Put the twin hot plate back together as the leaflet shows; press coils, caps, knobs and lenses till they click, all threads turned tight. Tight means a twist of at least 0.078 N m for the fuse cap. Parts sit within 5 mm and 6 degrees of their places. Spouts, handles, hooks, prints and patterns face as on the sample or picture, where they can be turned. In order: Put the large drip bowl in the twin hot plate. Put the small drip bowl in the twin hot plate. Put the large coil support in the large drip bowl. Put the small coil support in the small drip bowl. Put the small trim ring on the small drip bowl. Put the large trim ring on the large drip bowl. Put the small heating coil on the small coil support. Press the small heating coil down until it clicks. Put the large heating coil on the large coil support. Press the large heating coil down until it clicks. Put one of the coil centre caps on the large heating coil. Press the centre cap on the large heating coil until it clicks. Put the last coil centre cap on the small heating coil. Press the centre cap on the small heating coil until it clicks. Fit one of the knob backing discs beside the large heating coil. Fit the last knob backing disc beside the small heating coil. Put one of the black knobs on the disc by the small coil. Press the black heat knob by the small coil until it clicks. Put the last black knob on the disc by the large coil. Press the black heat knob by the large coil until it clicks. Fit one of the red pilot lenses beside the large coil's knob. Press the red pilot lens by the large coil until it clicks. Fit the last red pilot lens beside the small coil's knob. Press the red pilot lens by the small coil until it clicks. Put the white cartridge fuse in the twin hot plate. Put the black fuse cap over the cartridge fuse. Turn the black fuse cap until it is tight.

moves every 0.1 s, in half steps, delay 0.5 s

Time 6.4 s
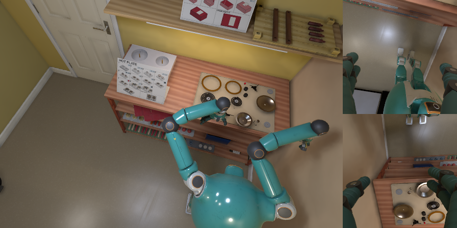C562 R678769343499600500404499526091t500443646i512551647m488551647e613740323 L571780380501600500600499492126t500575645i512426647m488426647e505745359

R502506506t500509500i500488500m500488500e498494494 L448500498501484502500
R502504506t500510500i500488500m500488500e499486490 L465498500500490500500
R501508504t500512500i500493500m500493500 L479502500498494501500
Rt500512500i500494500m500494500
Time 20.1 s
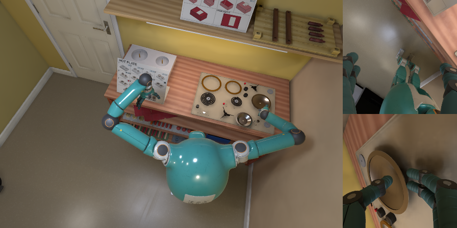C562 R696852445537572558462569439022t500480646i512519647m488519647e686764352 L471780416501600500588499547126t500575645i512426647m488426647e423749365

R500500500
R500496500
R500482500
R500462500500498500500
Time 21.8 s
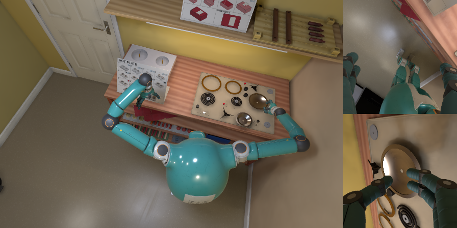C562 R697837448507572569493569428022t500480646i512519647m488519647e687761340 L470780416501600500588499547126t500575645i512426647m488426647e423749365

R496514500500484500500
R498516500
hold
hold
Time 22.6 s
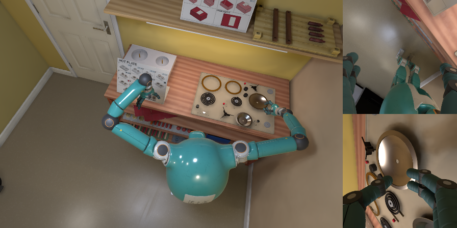C562 R697839447486572568515569430022t500480646i512519647m488519647e687762343 L471780416501600500588499547126t500575645i512426647m488426647e423749365

R502548502502500500500
R498534504
R498522510e496504522 Le498500500
R496510520
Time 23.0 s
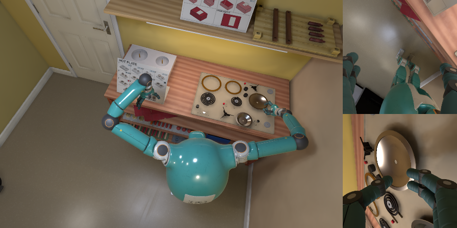C562 R697842447486572568515569430022t500480646i512519647m488519647e687763344 L470780416501600500588499547126t500575645i512426647m488426647e423749365

R494504524
R496504514
hold
hold
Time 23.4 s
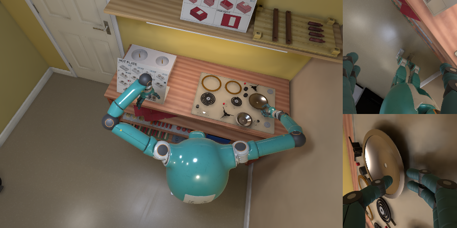C562 R697851448485572568515570430022t500480646i512519647m488519647e687766349 L471780416501600500588499547126t500575645i512426647m488426647e423749365

hold
R500500500
hold
R500500502t500505500i500494500m500494500
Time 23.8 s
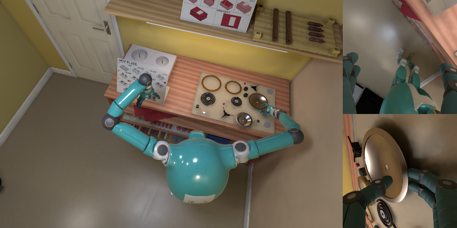C562 R696852452485572568515570430023t500480646i512519647m488519647e686767353 L471780416501600500588499547126t500575645i512426647m488426647e423749365

R500502504
R500502506498502498500t500505500
Rt500505500i500494500m500494500
R500500502500500500500t500505500i500494500m500494500
Rt500505500i500494500m500494500
Rt500505500i500493499m500494499
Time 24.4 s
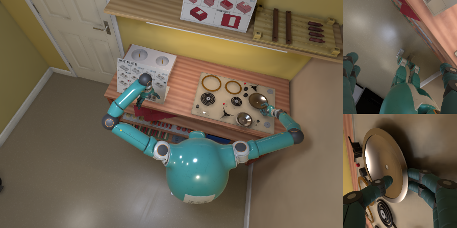C562 R696852452485572568515570430021t500480646i512519647m488519647e686767354 L471780416501600500588499547126t500575645i512426647m488426647e423749365

Rt500505500i500493499m500494499
Rt500501499i500498499m500498499
Rt500511494i500492496m500491496
Rt500521488i500484492m500484492
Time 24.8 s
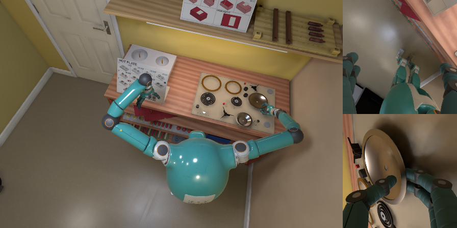C562 R696852452486572568515569429008t500487646i512512647m488512647e686767354 L470780416501600500588499547126t500575645i512426647m488426647e423749365

Rt500528482i500478488m500478488
hold
Rt500526483
Ri500481490m500481490
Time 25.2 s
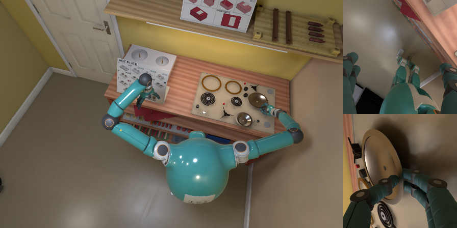C562 R696852453486572568515569430001t500490646i512508647m488508647e686767354 L471780416501600500588499547126t500575645i512426647m488426647e423749365

hold
hold
R500482498
R498462498
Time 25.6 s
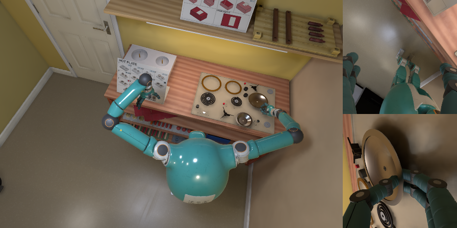C562 R696853452486572568515569429000t500492645i512505645m488505645e686767355 L471780416501600500588499547126t500575645i512426647m488426647e423749365

R498440498
R498428496
R498418492
R496418484
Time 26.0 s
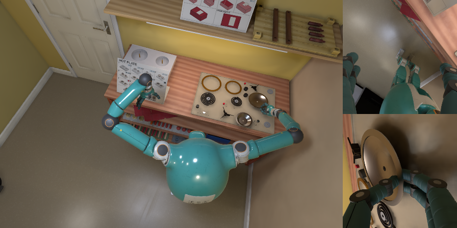C562 R696852452486572568515569429000t500492645i512505645m488505645e686767355 L471780416501600500588499547126t500575645i512426647m488426647e423749365

R494436474
R492458466
R490480464500500502500
R490494470
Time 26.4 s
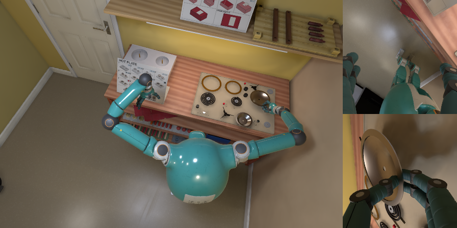C562 R696841452486572568515569430000t500492645i512505645m488505645e686762349 L471780416501600500588499547126t500575645i512426647m488426647e423749365

R494500484
hold
R500500500
hold
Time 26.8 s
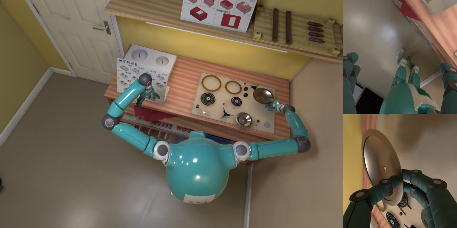C562 R695827447486572568515569429000t500492644i512505645m488505645e687761338 L470780416501600500588499547126t500575645i512426647m488426647e423749365

hold
hold
hold
R500500498
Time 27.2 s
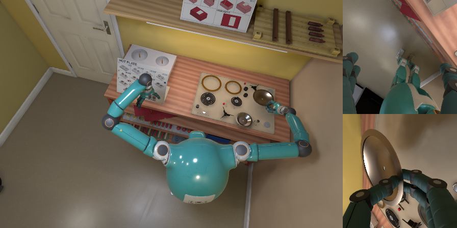C562 R694826443486572568515569429000t500492644i512505645m488505645e687761333 L471780416501600500588499547126t500575645i512426647m488426647e423749365

hold
hold
hold
B501500502
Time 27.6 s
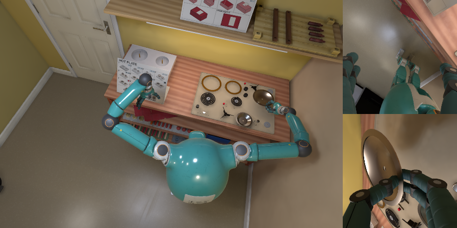C562 R694826443485572568515569429000t500492644i512505645m488505645e687761333 L471780416501600500588499547126t500575645i512426647m488426647e423749365

B504502509
B509506520
Rt500527483i500482491m500481491 B515509531
B520512541
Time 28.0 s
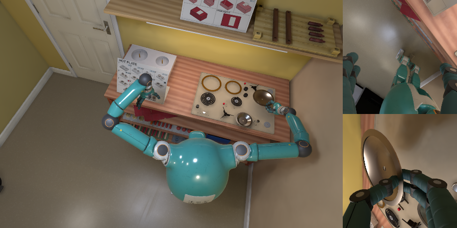C562 R694826442485572568515569429000t500492644i512505645m488505645e687761333 L471780416501600500588499547126t500575645i512426647m488426647e423749365

B524515550
B527518558
B530520564
B533522570
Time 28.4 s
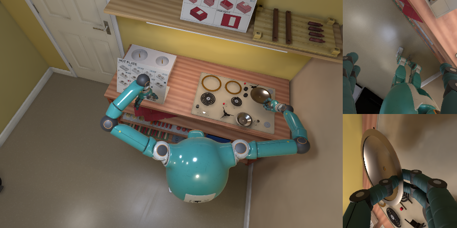C562 R688826450483572567518569430000t500492644i512505645m488505645e686761338 L466780415500600500587499550126t500575645i512426647m488426647e421749363

B535523575
B537524578
R500498500 B537525580
B537525580
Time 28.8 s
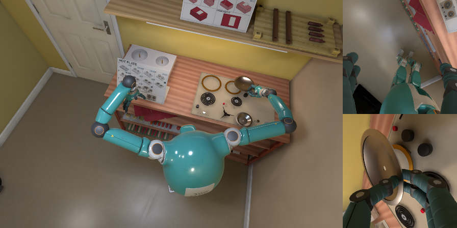C562 R659826481472572563529569434000t500492645i512505645m488505646e676761368 L446780412500600500578499563126t500575645i512426647m488426647e410749354

B536524578
B535523575
B533522571
B531520566
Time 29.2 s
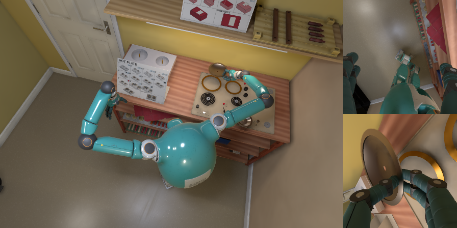C562 R610826517459572555543569442000t500492645i512505645m488505646e653761410 L418780401500600501561499579126t500575645i512426647m488426647e397749337

B528518559
B524516552
B520513543
B515509532
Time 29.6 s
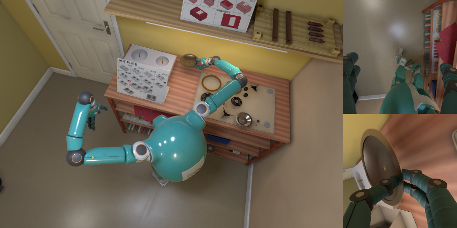C562 R553826541447572544555569453000t500492645i512505645m488505646e620761447 L393780383500600501541499591126t500575645i512426647m488426647e388749316

B511506522
B506503512
hold
hold
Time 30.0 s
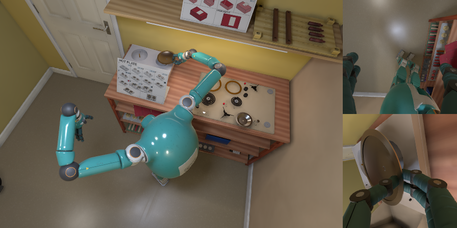C562 R508826550440572534563569464000t500492645i512505645m488505646e588761470 L377780367500600501525499597126t500575645i512426647m488426647e384749298

hold
hold
hold
R489500515500502500500
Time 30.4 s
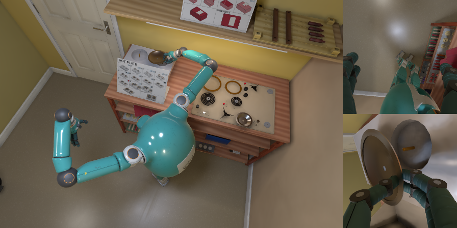C562 R492826551438572531565569467000t500492645i512505645m488505646e574761477 L373780361500600501519499598126t500575645i512426647m488426647e384749291

R473500530502506499500
R445500537500506497500
R421500539499506496500t500528482i500483492
R402498544499506496500
